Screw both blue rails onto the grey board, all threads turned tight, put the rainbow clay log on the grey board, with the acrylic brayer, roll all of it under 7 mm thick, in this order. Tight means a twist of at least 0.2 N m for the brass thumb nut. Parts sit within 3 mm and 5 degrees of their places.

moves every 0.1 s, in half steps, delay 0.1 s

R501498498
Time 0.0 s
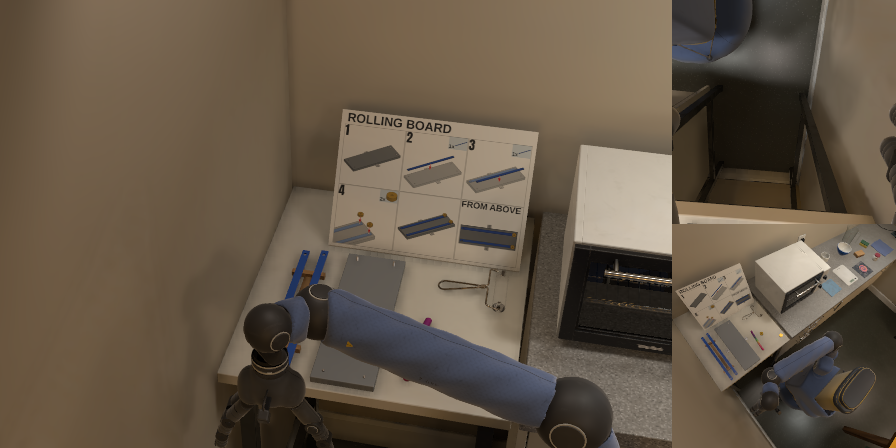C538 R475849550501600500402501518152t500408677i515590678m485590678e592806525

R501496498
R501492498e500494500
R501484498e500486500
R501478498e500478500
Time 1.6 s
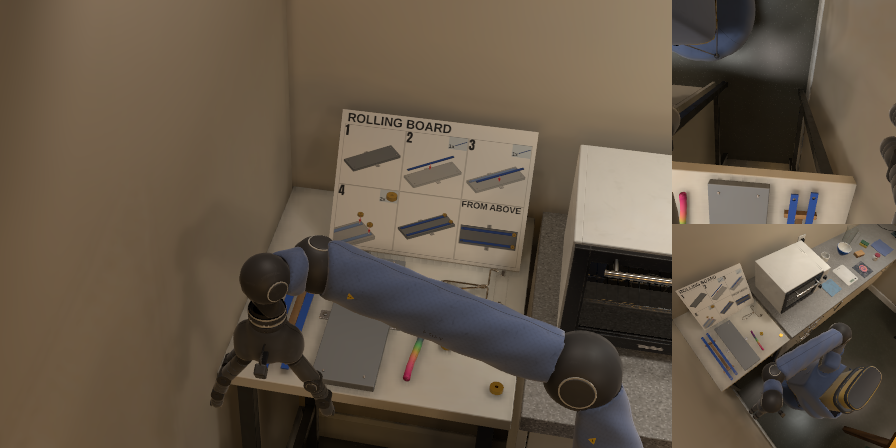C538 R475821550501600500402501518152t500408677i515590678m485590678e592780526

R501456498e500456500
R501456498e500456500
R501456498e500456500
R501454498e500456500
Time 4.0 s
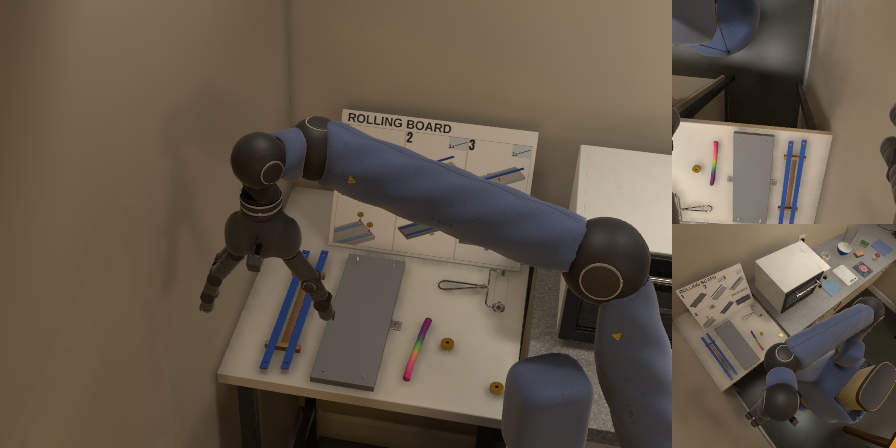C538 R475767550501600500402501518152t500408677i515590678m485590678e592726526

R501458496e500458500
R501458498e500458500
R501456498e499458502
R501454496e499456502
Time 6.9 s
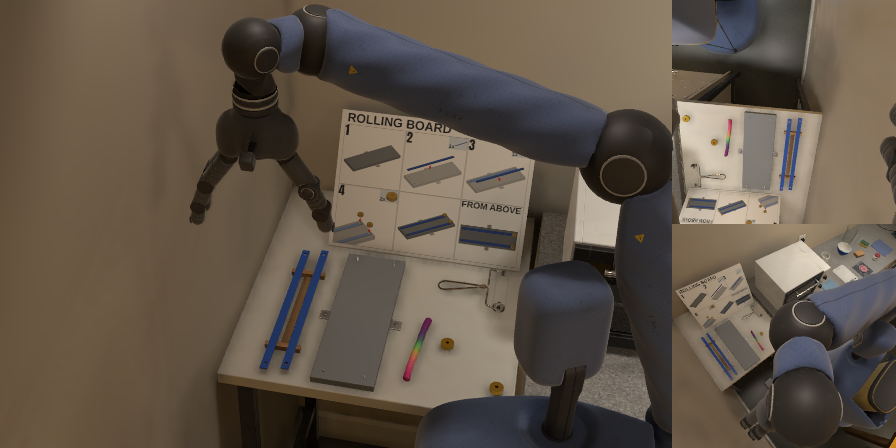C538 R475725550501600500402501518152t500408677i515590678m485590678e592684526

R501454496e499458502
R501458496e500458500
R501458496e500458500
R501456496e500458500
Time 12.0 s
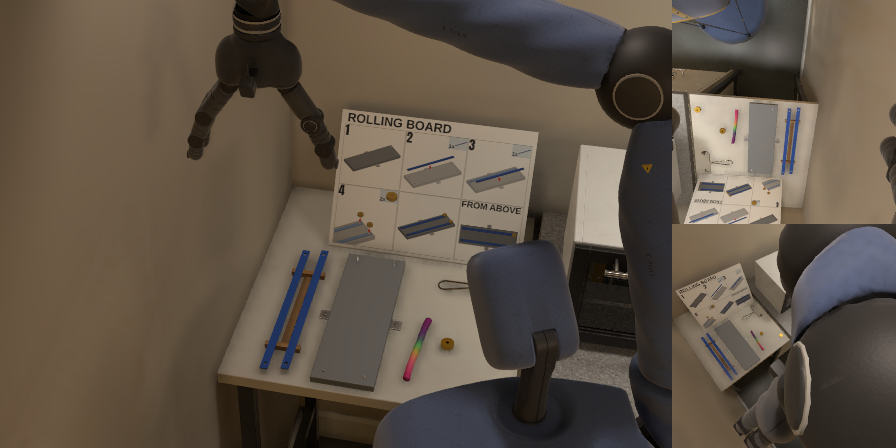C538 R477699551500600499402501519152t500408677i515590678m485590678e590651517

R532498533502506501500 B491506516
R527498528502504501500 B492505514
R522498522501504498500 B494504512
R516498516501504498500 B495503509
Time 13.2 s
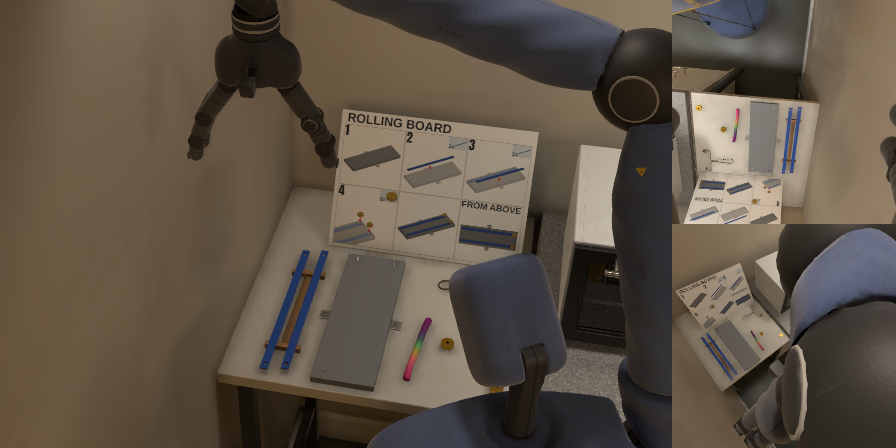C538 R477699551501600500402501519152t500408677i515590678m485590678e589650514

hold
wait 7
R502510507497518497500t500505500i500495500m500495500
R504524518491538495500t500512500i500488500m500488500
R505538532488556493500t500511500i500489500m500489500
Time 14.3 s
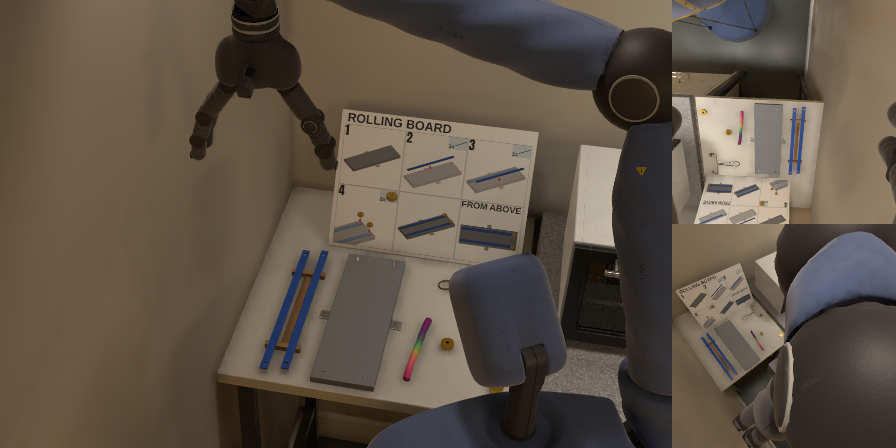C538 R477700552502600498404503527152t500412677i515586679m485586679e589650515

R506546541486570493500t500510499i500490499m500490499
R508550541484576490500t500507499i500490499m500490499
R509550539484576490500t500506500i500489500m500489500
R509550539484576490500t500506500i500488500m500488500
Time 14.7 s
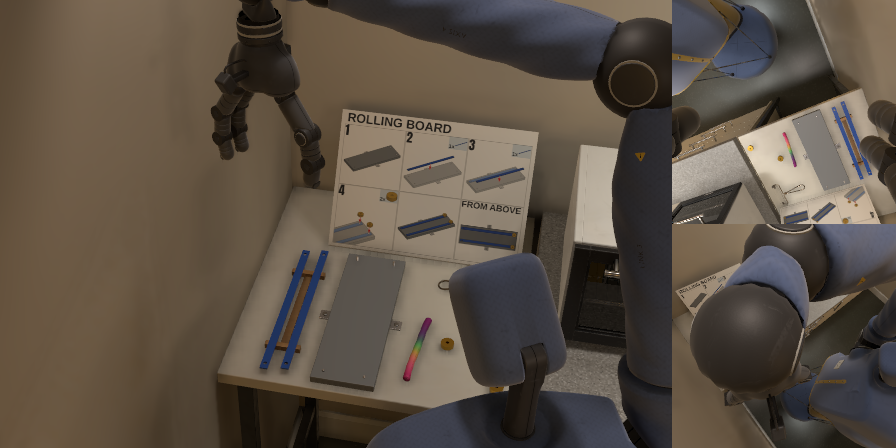C538 R479712562505598483435516574121t500426677i515570678m485570678e592653526

R509550539484576490500t500507500i500488500m500488500
R510550542485576488500t500508500i500488500m500488500
R510552542485576488500t500508500i500488500m500488500
R510552542486576486500t500508500i500488500m500488500
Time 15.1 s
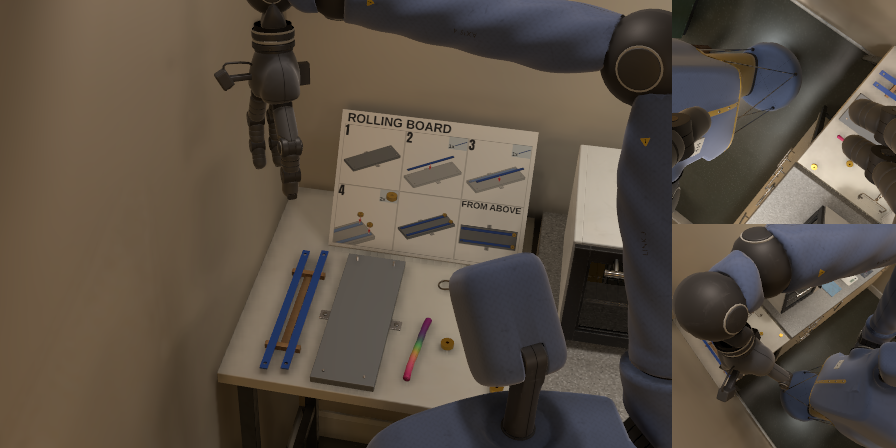C538 R481723571500595470486530594098t500435677i515555678m485555678e597656537

R509552539487576484500t500509500i500488495m500488495
R508552541485576484500t500509500i500488489m500488489
R509552539485574482500t500510500i500487483m500487483
R509554539484574479500t500510499i500489487m500489487
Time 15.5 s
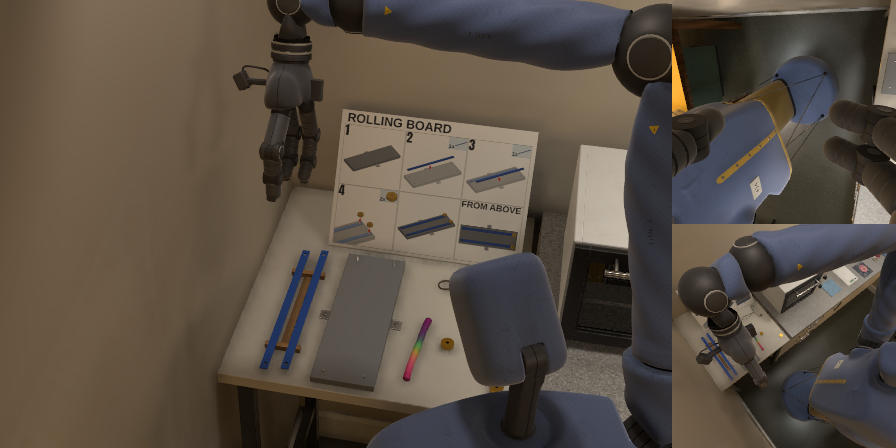C538 R484734580493592460541539583069t500446677i515537667m485537667e604660548

R509554539484574479500t500512492i500490493m500490493
R509556539484574479500t500512486i500490498m500490498
R509556539483572477500t500512484i500495500m500495500
R507554539483572477500t500511489i500495500m500495500
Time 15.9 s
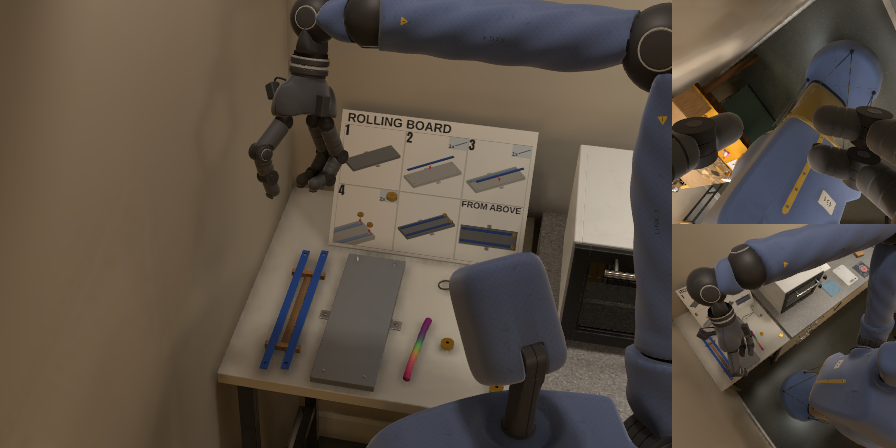C538 R486746589485588455582537543041t500462663i515526660m485526660e610666560

R507556539481572476500t500508495i500496500m500496500e536544564
R510556538481572476500t500506499i500496500m500496500e538546565
R512558538482572474500t500505500e536546560
R510558538484572475500t500506500
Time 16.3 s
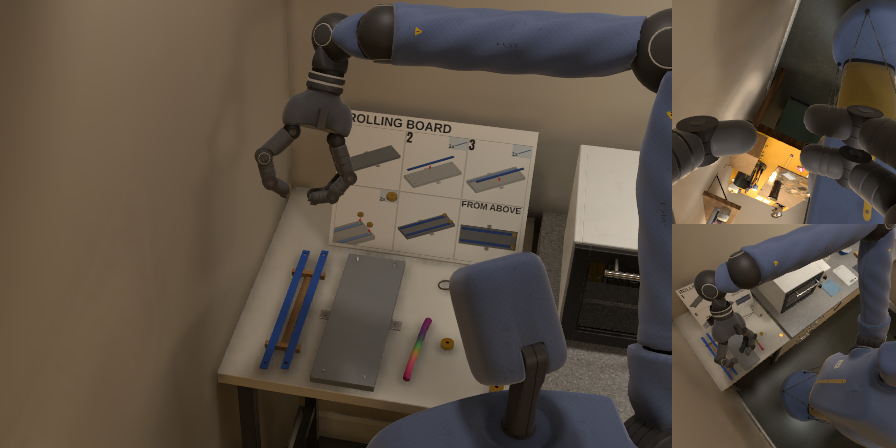C538 R488757596477585452597524496029t500471658i515522660m485522660e616674570

R508558537484572475500t500503500
R508558537482572472500t500504499i500497499m500497499
R510560538482572472500t500500501i500499500m500499500
R507560539482572472500t500502499i500498499m500498499
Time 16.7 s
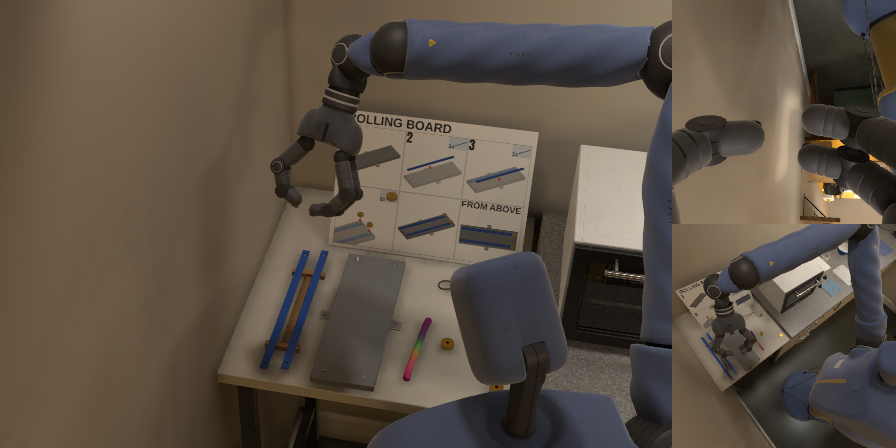C538 R490771606468584456580499440022t500476658i515520660m485520660e625686584

R508558537482572472500t500501501i500501501m500501501
R508560537482572472500
R508562537484572473500e511540534
R509564539485572471500i500501500m500501500e506538530
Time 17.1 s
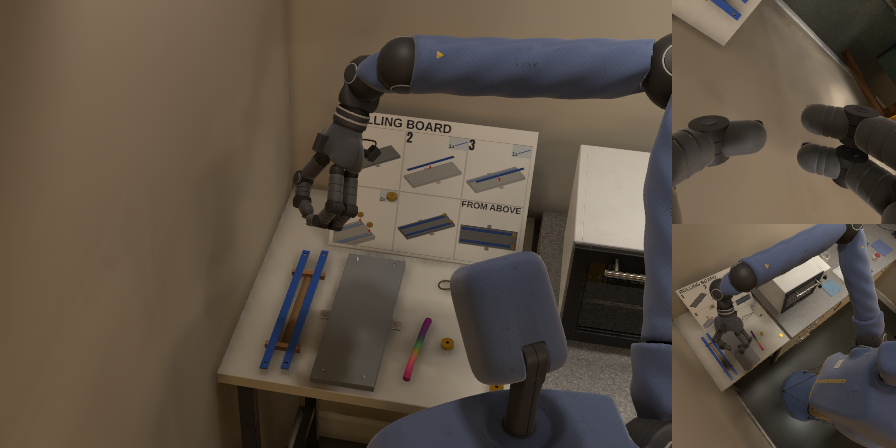C538 R492783614464585462543479412022t500477659i515521660m485521660e628693590

R508562537485572471500e502538529
R508566537486574474500e502540530
R507566539488574474500
R509568539491574473500
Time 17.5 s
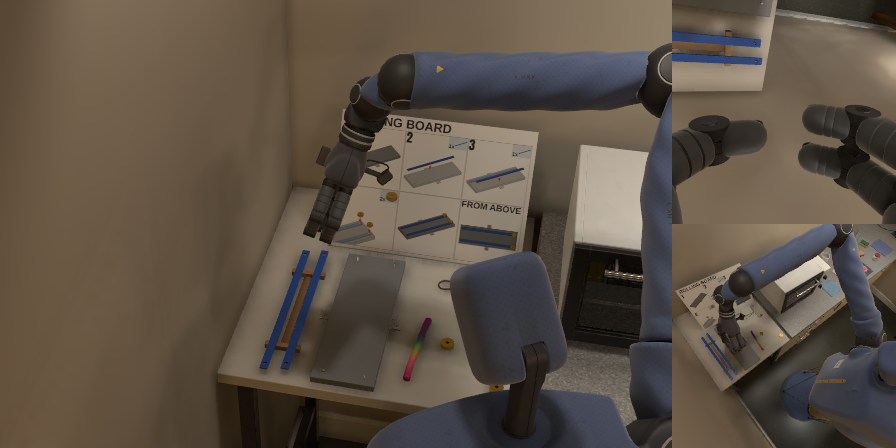C538 R494799624464589473480464409022t500477659i515521660m485521660e630703598

R508568537493574472500
R506568536495576473500e472526519
R505570538495576473500e463524519
R506570541497574473500e455526520
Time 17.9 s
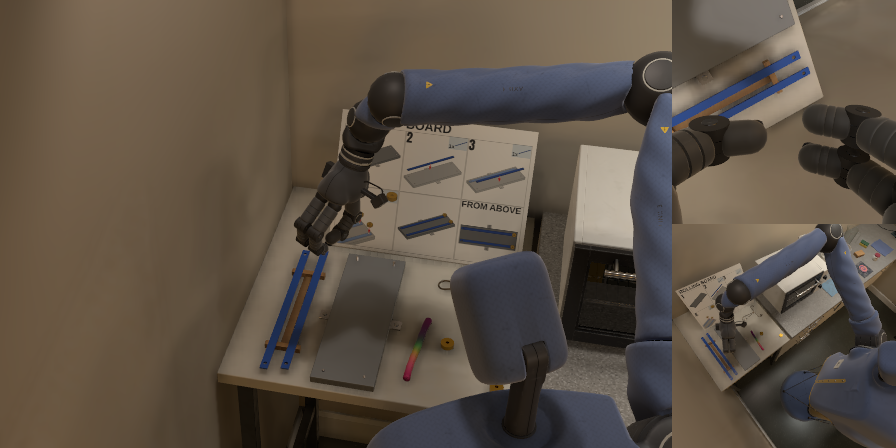C538 R496812632469594485435467431022t500477659i515522660m485522660e626708602

R506572541499574474500e444528520
R506574541500576472500e433530520
R505572540502574471500e423532519
R503568537501570473500e419536517
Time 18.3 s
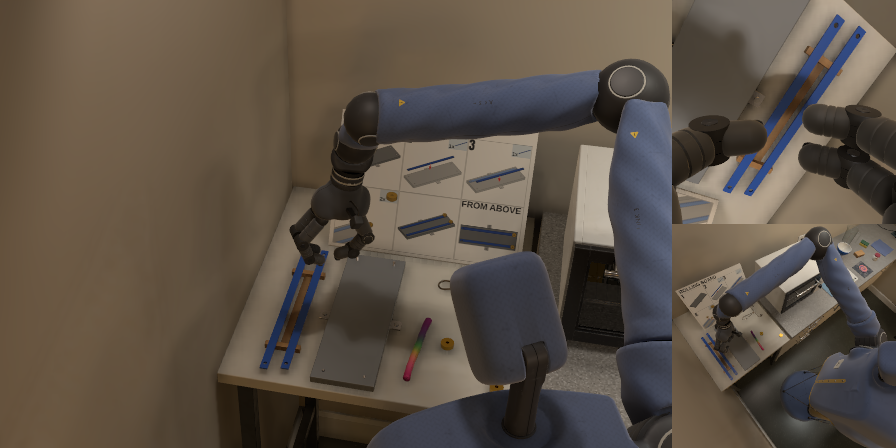C538 R498828641483598495404482477022t500477659i515522660m485522660e616714606

R504564536501564475500e420538515
R503550527501550481500e434532512
R502532518503534486500
R500514506503518492500
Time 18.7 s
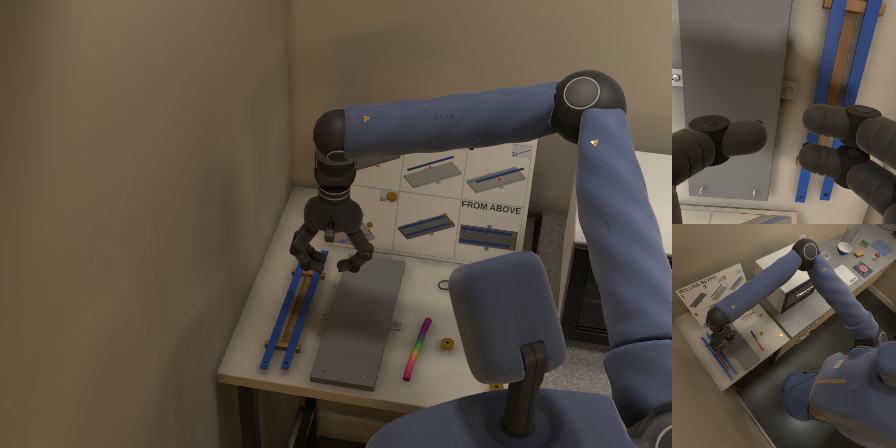C538 R500841649499600499402499521022t500477659i515522660m485522660e599722609

hold
hold
hold
hold
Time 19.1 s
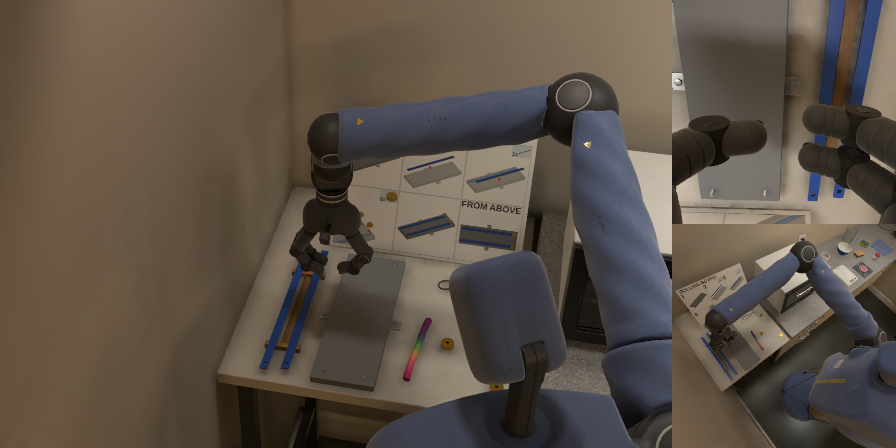C538 R500841649500600500403500523022t500477659i515522660m485522660e598722609

hold
hold
R495496496
hold
hold
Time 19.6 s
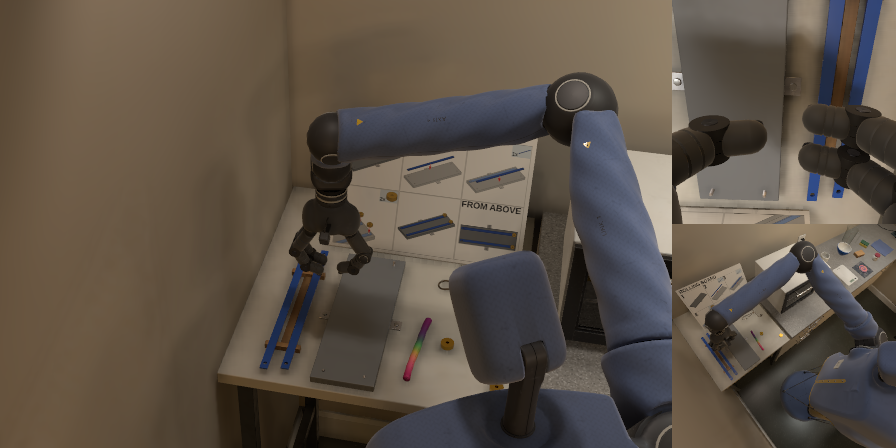C538 R499841649500600500403500523022t500477659i515522660m485522660e598722609

R499498497
hold
R491510501
R475530504
R459552508501498498500
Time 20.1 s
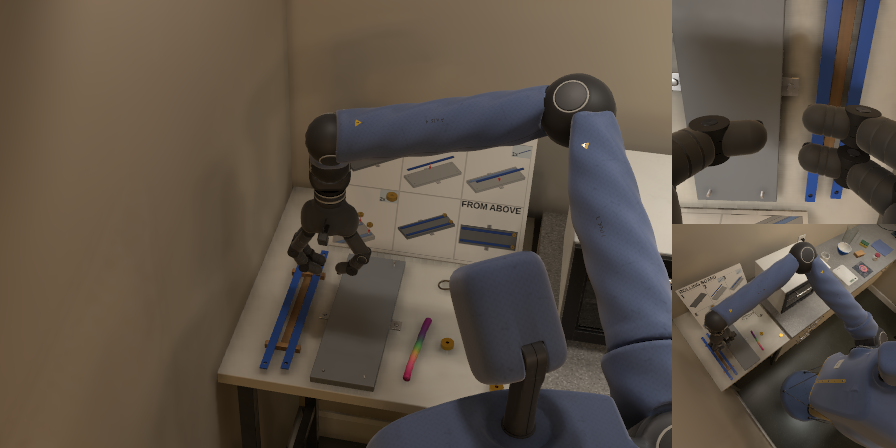C538 R498844650500600500403500523022t500477659i515522660m485522660e596724610

R446568514
R448566513500498500500
R462550510e453540506
R479528505
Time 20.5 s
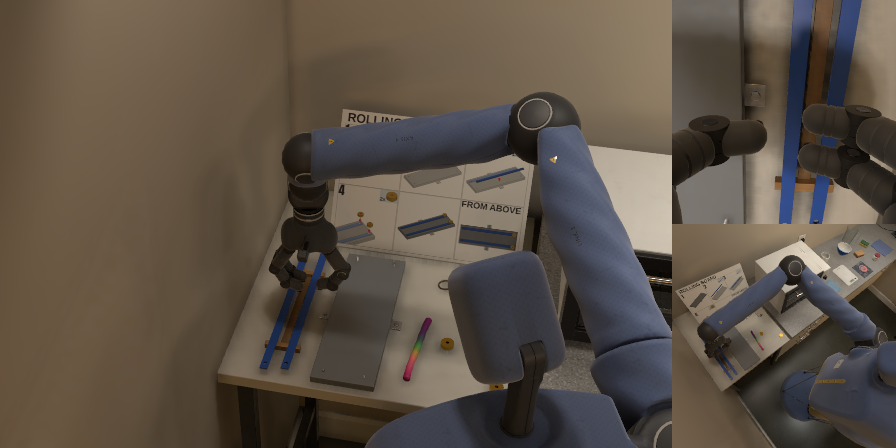C538 R488857653501600499402501522022t500477659i515522660m485522660e584734612

R490510498
R497500497
hold
hold
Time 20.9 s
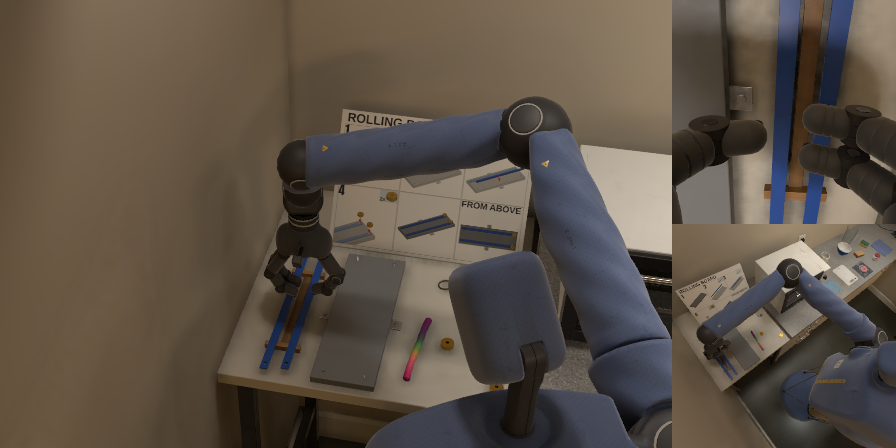C538 R487859653500600500402500522022t500477659i515522660m485522660e583735612

hold
R499518497
R497536497501500498500
R497542497
R497534497
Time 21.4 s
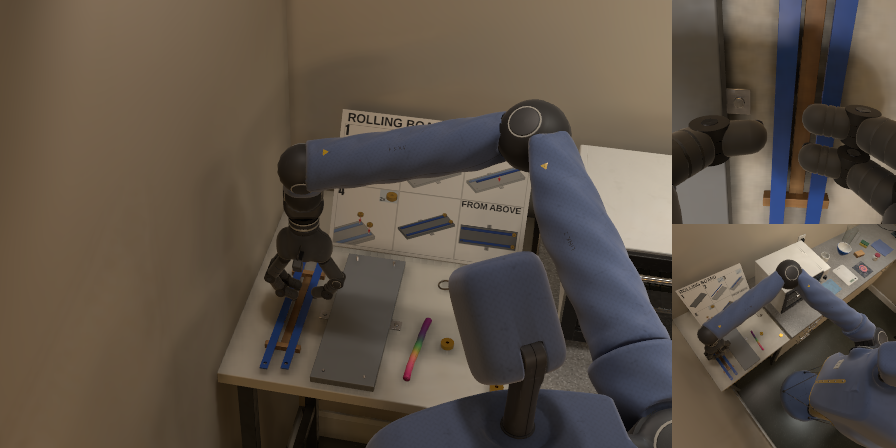C538 R486864653501600500402501522022t500477659i515522660m485522660e581739613

R501526498
R501518498
R501510498
hold
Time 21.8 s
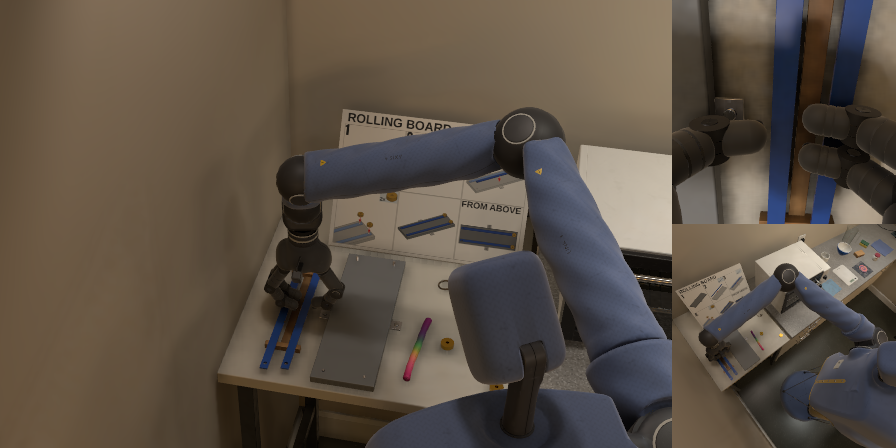C538 R487869653501600500402501522022t500477659i515521660m485521660e581742614

hold
Rt500505499i500496500m500496500
Rm500495500
Rt500505500i500495500
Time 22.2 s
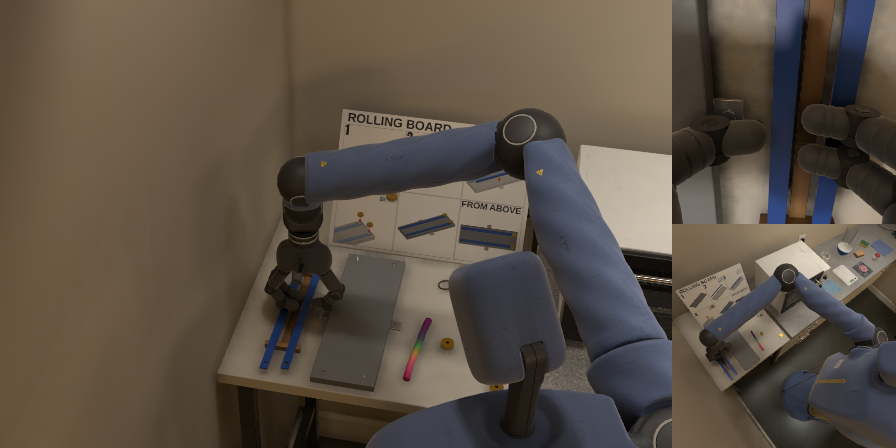C538 R487869653500600500402500522020t500478659i515520660m485520660e581742614

Rt500503500i500496500m500495500
Rt500503500i500496500m500495500
Rt500503500i500496500
Rt500499500i500501500m500500501
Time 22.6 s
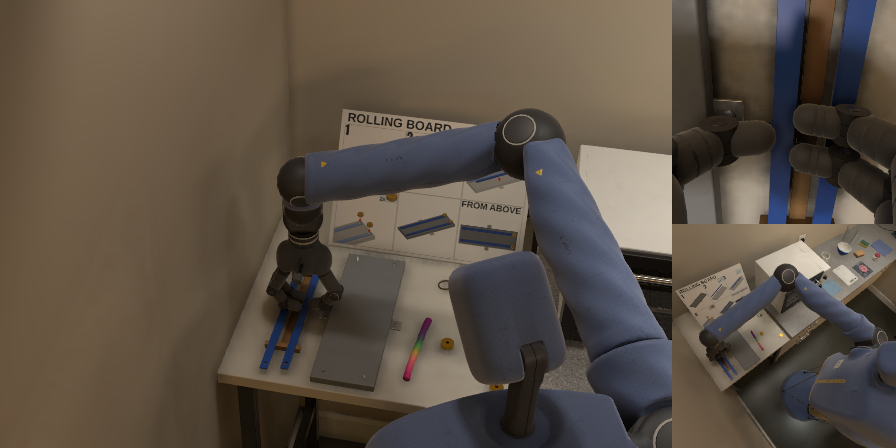C538 R487870653501600500402501522009t500483659i515515660m485515660e581742614

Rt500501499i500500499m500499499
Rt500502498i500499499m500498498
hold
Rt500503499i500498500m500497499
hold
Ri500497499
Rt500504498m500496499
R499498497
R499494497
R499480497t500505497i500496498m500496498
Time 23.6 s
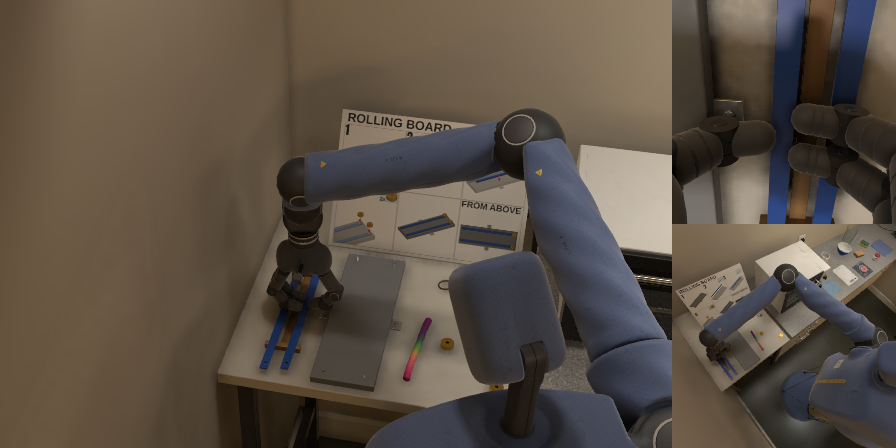C538 R487870653501600500402501522009t500483659i515514660m485514660e581742614

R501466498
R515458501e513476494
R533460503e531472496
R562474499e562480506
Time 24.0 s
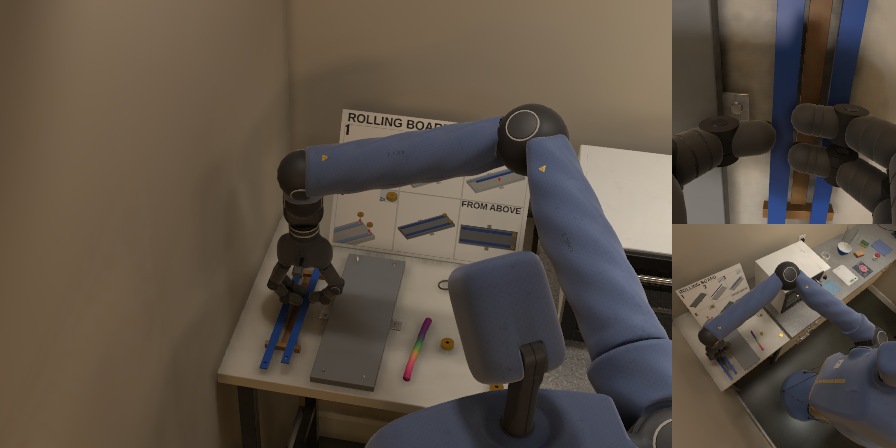C538 R488864653501600500402501522009t500483659i515514660m485514660e583738613

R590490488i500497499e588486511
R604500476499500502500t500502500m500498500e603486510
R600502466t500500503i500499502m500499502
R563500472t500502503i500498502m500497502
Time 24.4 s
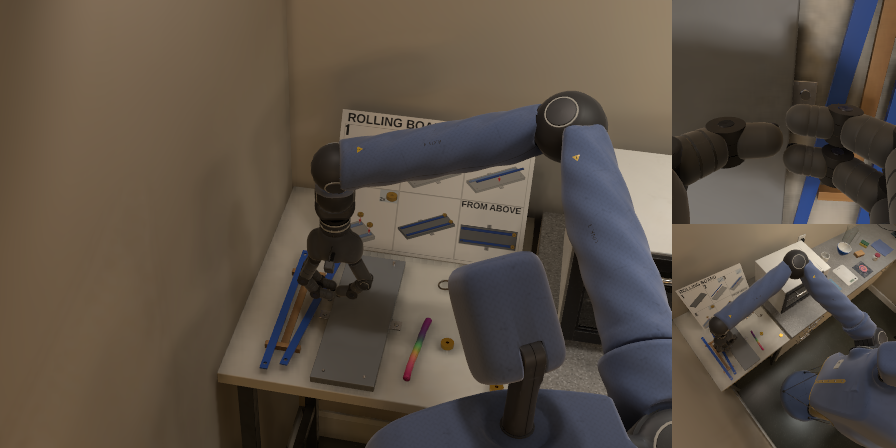C538 R505861651500600501402500522000t500488656i515510658m485510658e600733614

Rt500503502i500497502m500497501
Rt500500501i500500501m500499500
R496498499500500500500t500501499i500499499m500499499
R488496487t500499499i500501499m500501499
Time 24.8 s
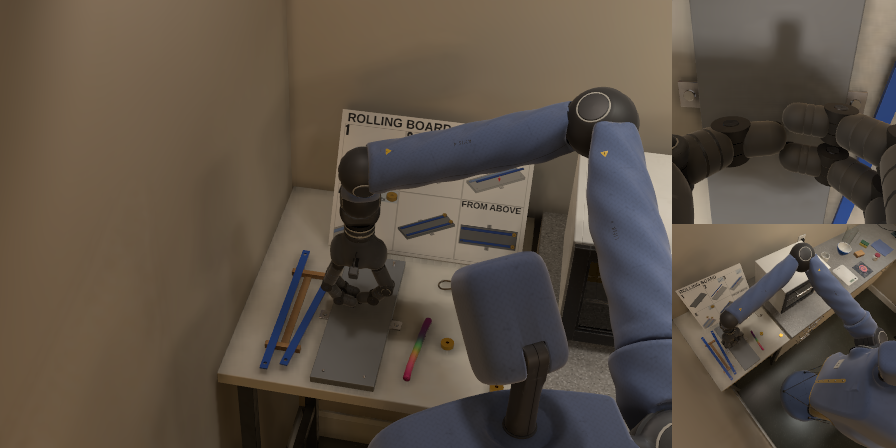C538 R513862648499600500402499521000t500490659i515508660m485508660e609732615

R469494467499504502500t500494500i500507500m500507500
R440494444499506504500t500489501i500512501m500513501
R421494431499506504500t500489501i500511501m500512501e453510500
R413494423499506504500t500493500i500507500e445510499
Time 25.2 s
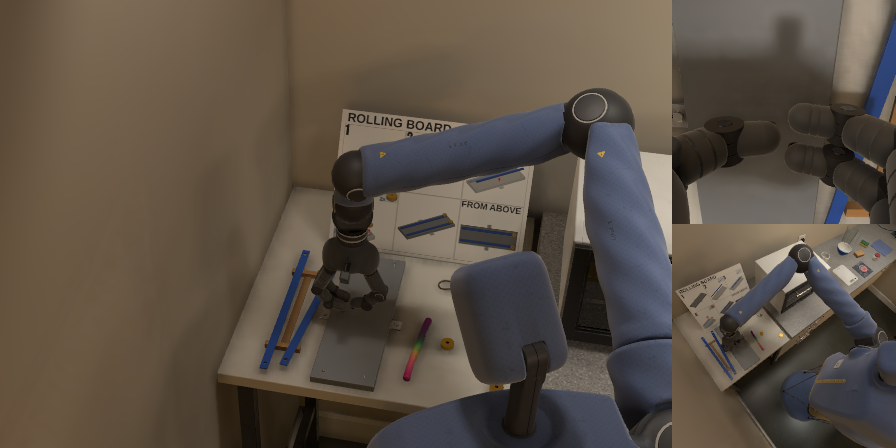C538 R505861640497600500403497524012t500482659i515516660m485516660e604733615

R411492423498508506500e443512498
R417492425496508505500e447516500
R422494429496506505500e449516499
R436494442498504506500e458514498
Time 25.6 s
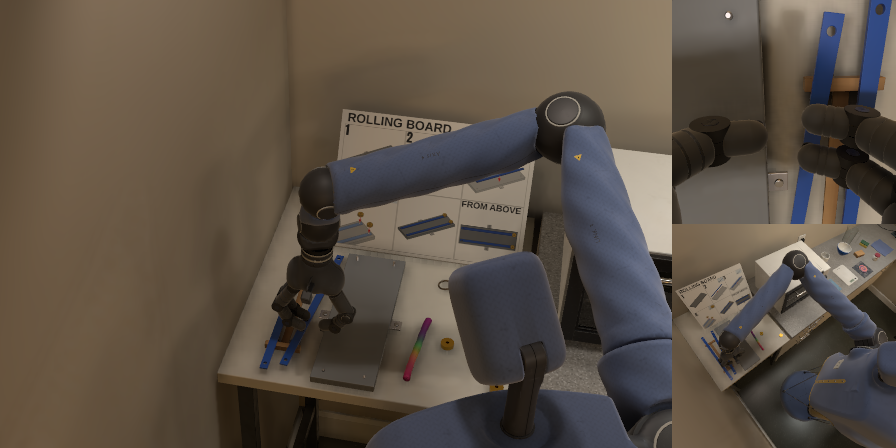C538 R489860627495600499404495529021t500477659i515521660m485521660e595734614

R451496459499504504500
R475496476
R489498490
hold
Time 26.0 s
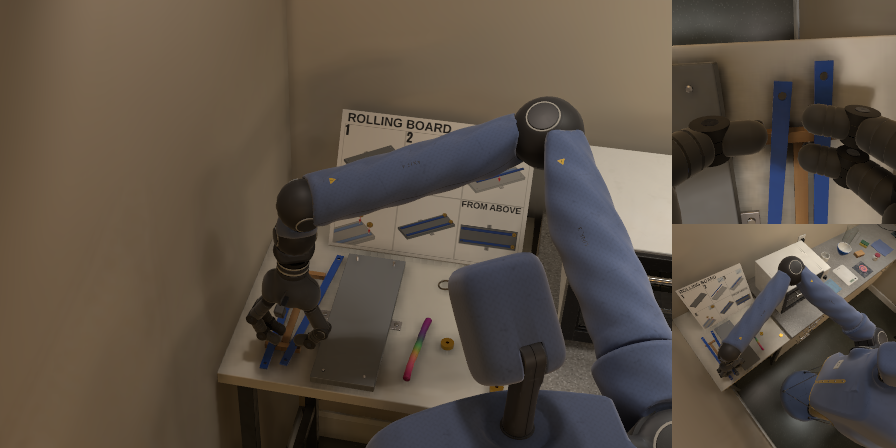C538 R479859618493600498405494532022t500477659i515521660m485521660e588736613

hold
R499516497
R499534496
R499538496
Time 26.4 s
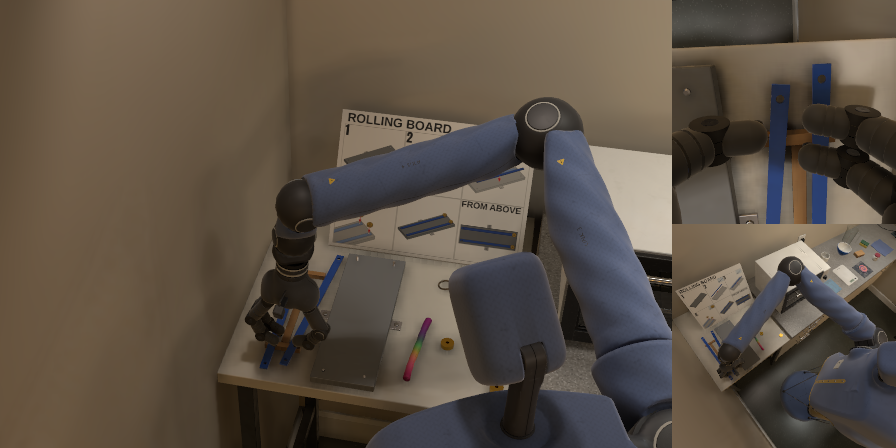C538 R478862617492600498405494532022t500477659i515521660m485521660e587738614

R499530497
R499524497
R499520497
R499510497e499506502
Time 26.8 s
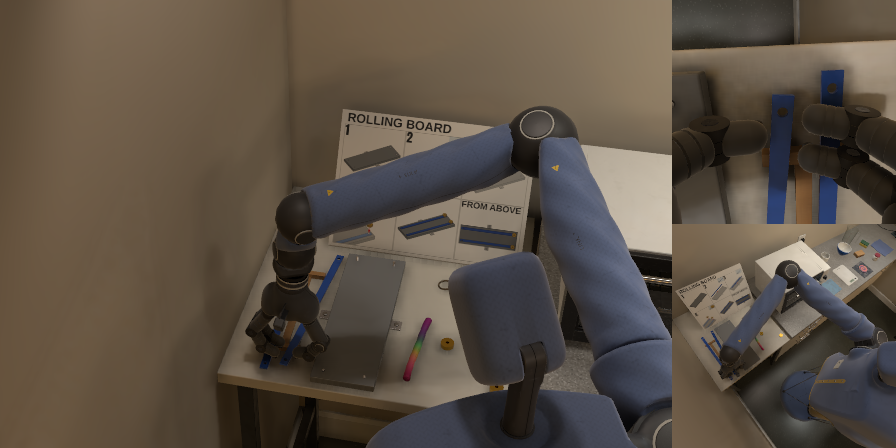C538 R478868617492600497405494532022t500477659i515521660m485521660e586742615

hold
hold
Rt500506500i500496500m500496500
Rt500507500i500495500m500495500
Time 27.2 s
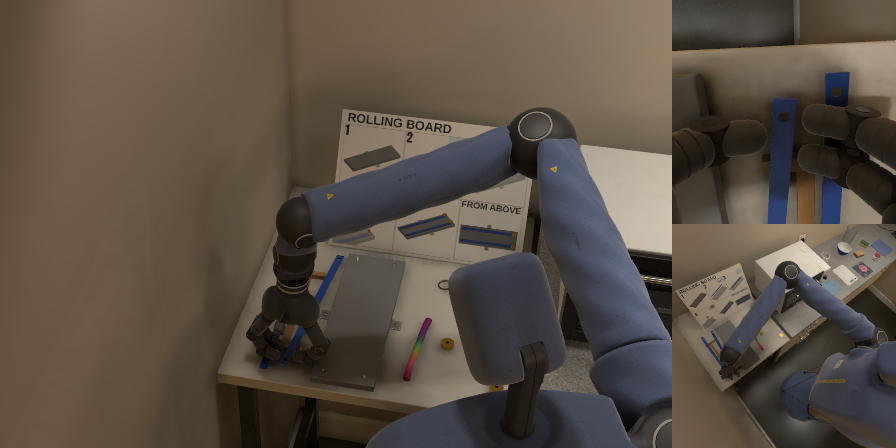C538 R478869617492600498405493532022t500477659i515521660m485521660e586742615

Ri500495500m500495500
Rt500504500i500495500m500495500
Ri500495500m500495500
Rt500499499i500499499m500499499
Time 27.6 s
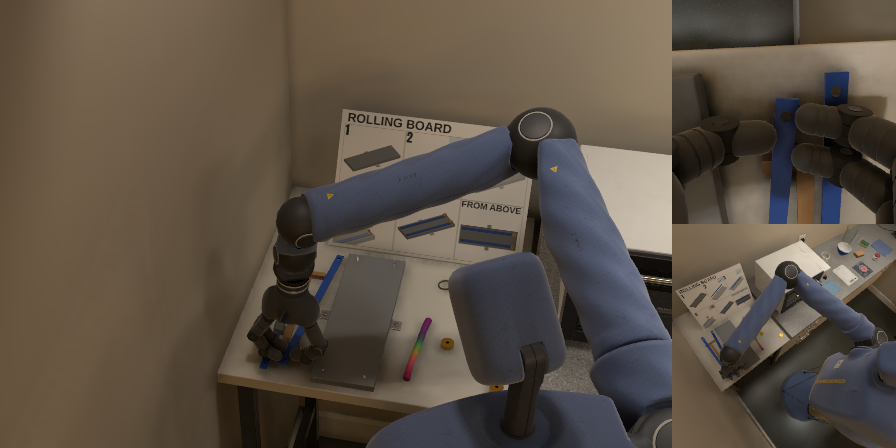C538 R478869617492600498405493532010t500484659i515515660m485516661e586742615

Rt500501497i500499498m500499498
hold
Rt500504498i500497499m500498499
Rm500497499
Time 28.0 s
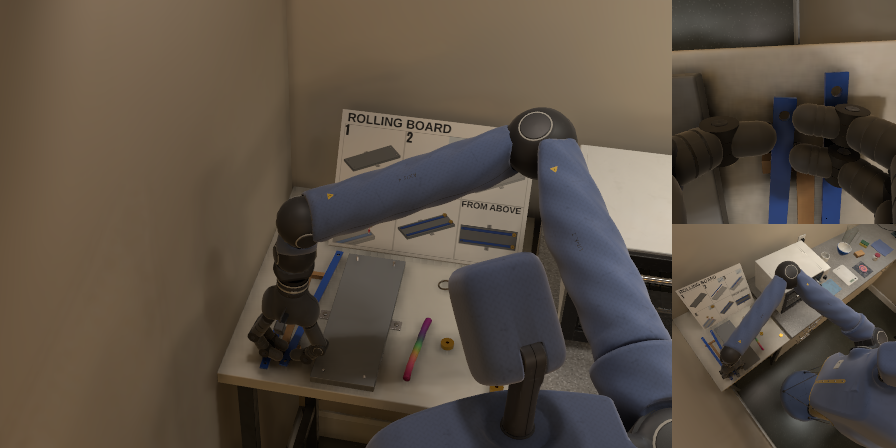C538 R478869617492600498405493532009t500483658i515515659m485515659e586742615

Rt500504499
Ri500496498m500496499
hold
R499498497502500501500t500505498
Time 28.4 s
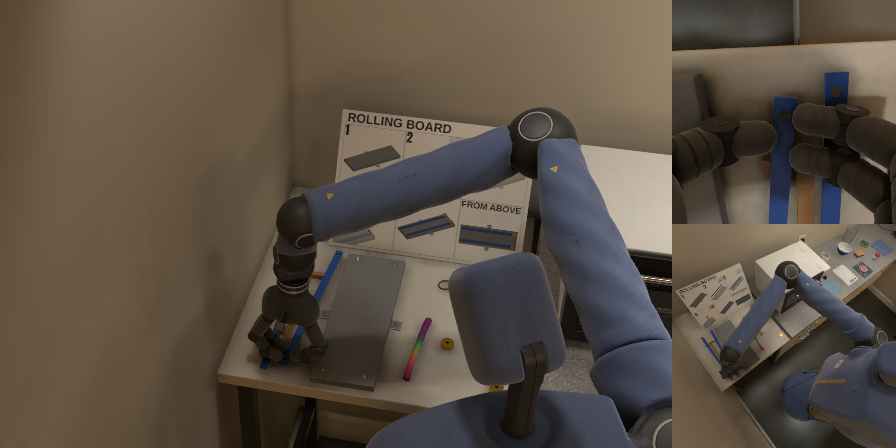C538 R478869617492600498405493532009t500483658i515515660m485515660e586742615

R499500497504500499500
R498500499507500498500
R496502499510500497500
R497502497512500496500
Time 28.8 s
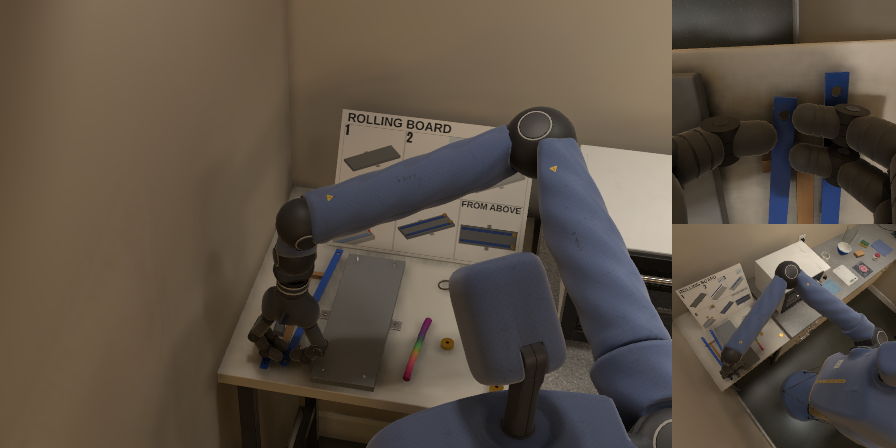C538 R478869617493600501405493531009t500484659i515515660m485515660e585741614

R499502497510500495500
R499500497508500496500
R499500497504500499500
hold
